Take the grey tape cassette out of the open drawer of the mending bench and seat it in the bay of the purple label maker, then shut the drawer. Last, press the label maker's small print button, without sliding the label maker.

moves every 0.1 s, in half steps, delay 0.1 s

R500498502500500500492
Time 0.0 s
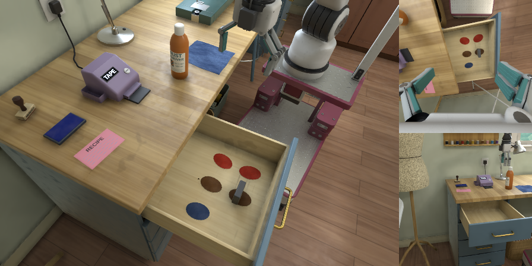C551 R532591379500600501580500440120e593503436

R505514497497498503500
R512540489491498506485
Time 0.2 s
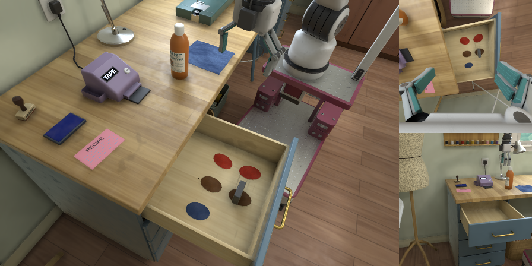C551 R533593378499600500581501441112e593503436

R516564482485496507500
R520580477482494510491
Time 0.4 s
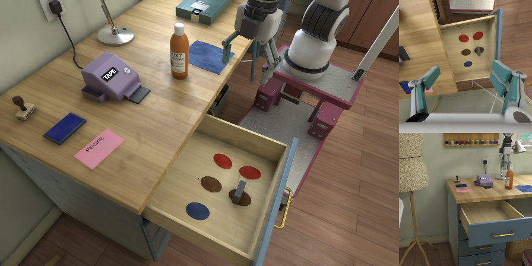C551 R534600376497600495581500442104e594503436

R521590477478492513500
R523592474478492513492
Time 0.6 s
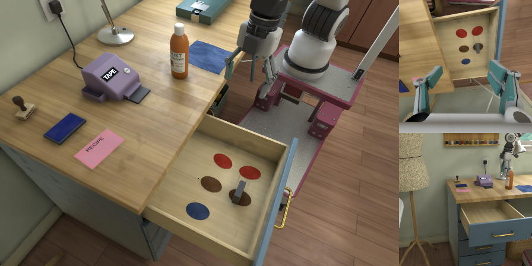C551 R536607374493599489582499443094e593503436

R523592474478494513500
R523592474478494513492
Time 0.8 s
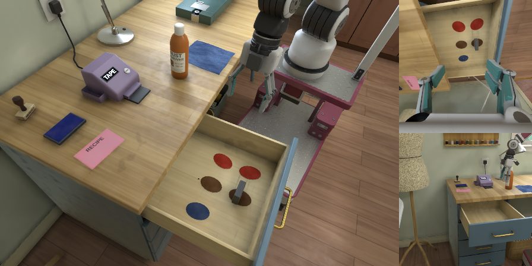C551 R539621370488597479584499446086e591504433

R521592477478492513500
R520594477478492513492
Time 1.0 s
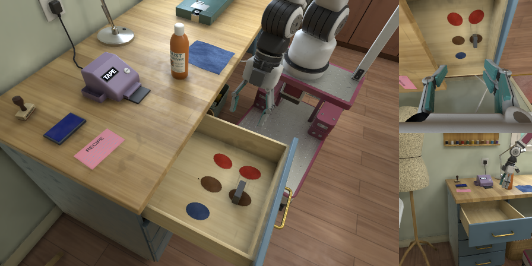C551 R541631367484594471586499449078e587506429

R520596477478492513500
R520592479478494513492
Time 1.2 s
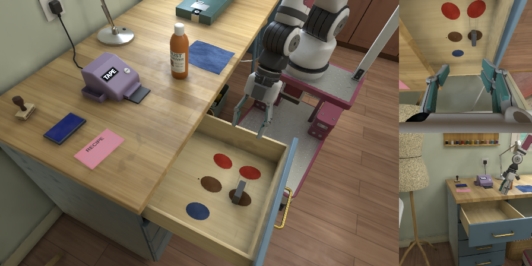C551 R543642365481591463587499452069e578510425

R520592479478494513500
R520594477478492513493
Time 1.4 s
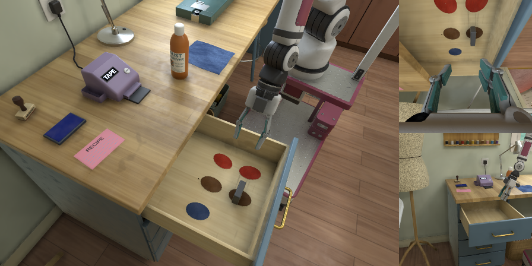C551 R546653362477587456588500453061e566517420

R520594479482494510500
R518594482487496505500
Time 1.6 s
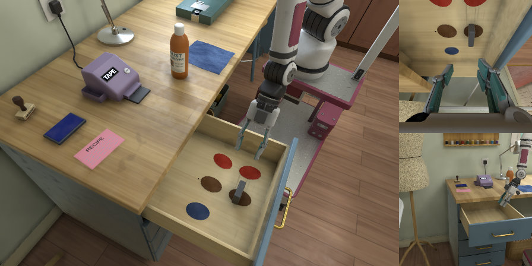C551 R548663360475583450590500456053e555528413

R517594484
R513586487
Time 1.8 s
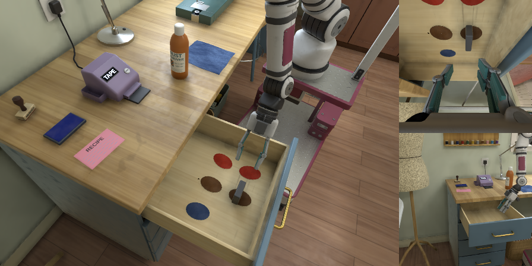C551 R549674358475581447590499456053e548539406

R512570491
R507552496500500502500
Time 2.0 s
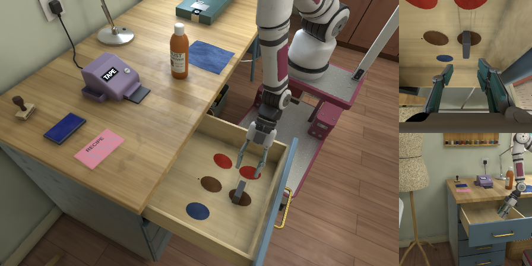C551 R550681357475581447590499456053e546544403

R503528497
R502510500
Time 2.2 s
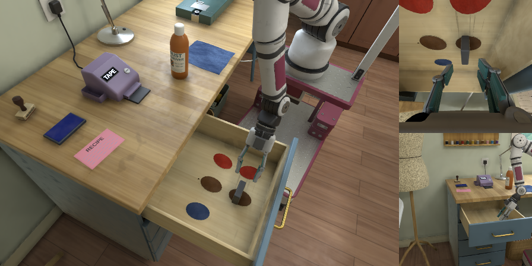C551 R551686356474581447590500456053e544551399

hold
hold
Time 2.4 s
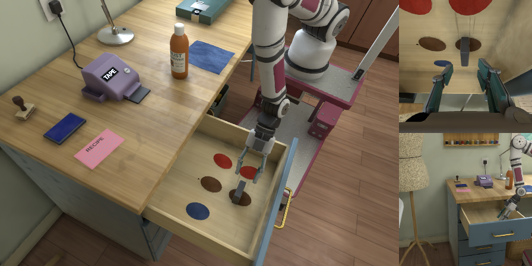C551 R551687356474581447590500456053e544553398

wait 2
R500494502
hold
R500494502
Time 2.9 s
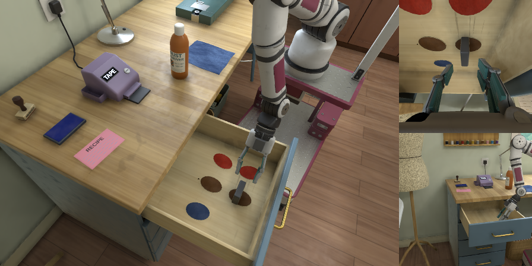C551 R551687356474581447590500456053e544553399

hold
hold
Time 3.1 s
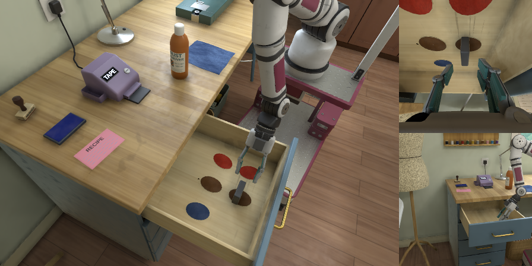C551 R551686356474581447590500456053e544552399

R502502502
R500526502
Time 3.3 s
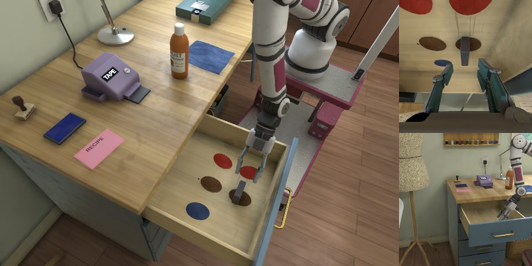C551 R551686356474581447590500456053e544553398

R498550502
R498550498
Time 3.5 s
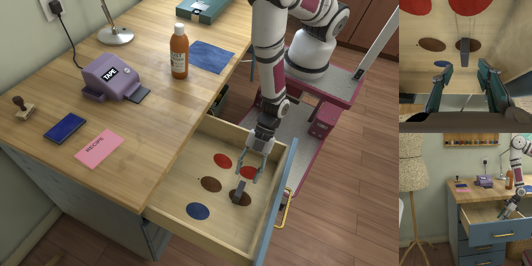C551 R551691356474581447590500456053e542559396

R497534495
R499518496
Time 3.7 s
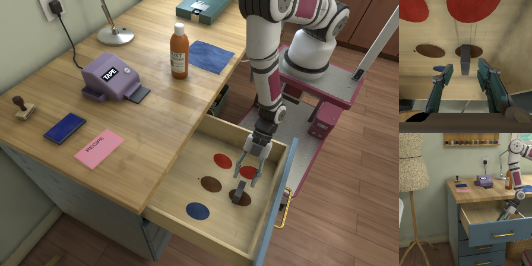C551 R551695356474581447590500456053e541562396

hold
hold
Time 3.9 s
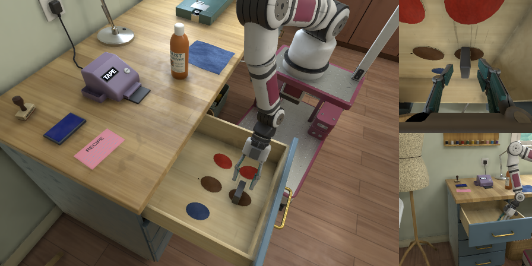C551 R550698355474581447590500456053e540564395

R500496502500500500465
R500496502
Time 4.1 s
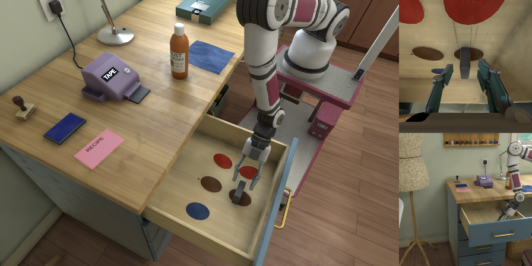C551 R550698355474581447590500456053e540564395

hold
hold
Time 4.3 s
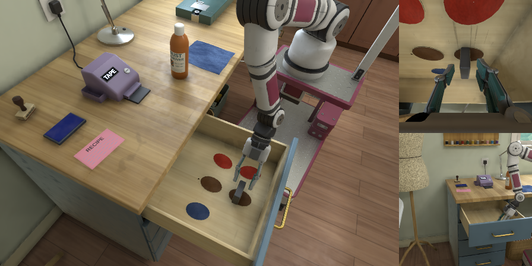C551 R550698355474581447590500456026e540564395

hold
hold
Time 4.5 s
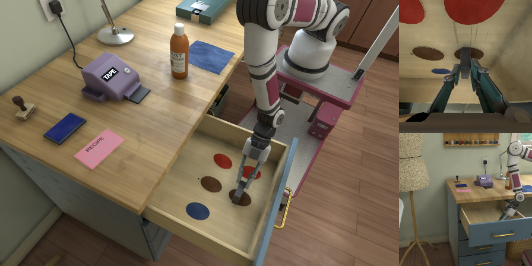C551 R550698355474581447590500456023e540564395

R500496502500500500494
hold
hold
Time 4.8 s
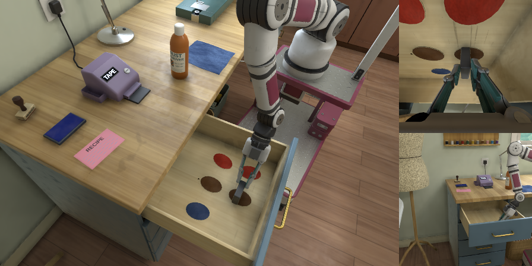C551 R550698355474581447590500456023e540564395

hold
hold
R500464500
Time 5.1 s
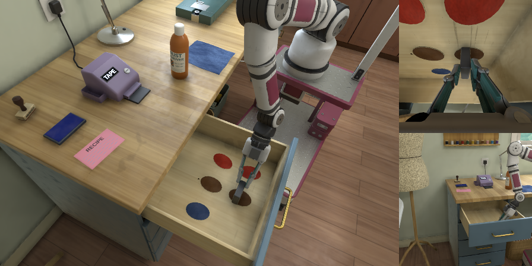C551 R550698355474581447590500456022e540564395

R498430502500502500500
R495404505500512500500
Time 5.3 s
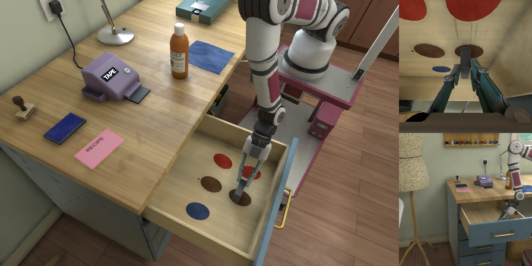C551 R550693355474581447590500456022e541561395

R491394504502520502500
R487386507504526501500e575382534
